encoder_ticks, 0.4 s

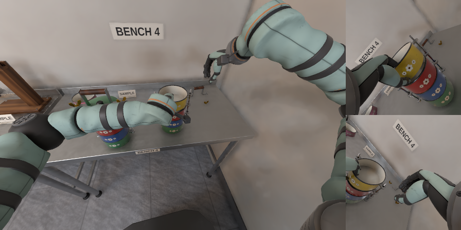R joints 82 80 -39 120 103 -100 85, 510 -232 330, 18 2 -98, 98 9 18, 18, tips 13 24 105, 18 55 105, 4 54 105. L joints 89 25 -67 105 59 -103 112, 524 -93 189, 34 -10 -93, -90 25 -36, 1, tips 13 -31 105, 18 -43 105, 3 -46 105. Torso joints 220. Base. Camera 159 -20 525, 68 -17 -71, -21 -98 3
2985,2959,1603,3412,3221,912,3020,18,13,24,105,18,55,105,4,54,105,3057,2337,1288,3245,2718,877,3320,1,13,-31,105,18,-43,105,3,-46,105,220,0,0,2048

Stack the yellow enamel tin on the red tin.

2985,2959,1603,3412,3221,911,3021,18,13,24,105,18,55,105,4,53,105,3051,2339,1287,3250,2706,882,3324,0,15,-41,101,17,-38,103,3,-43,104,220,0,0,2048
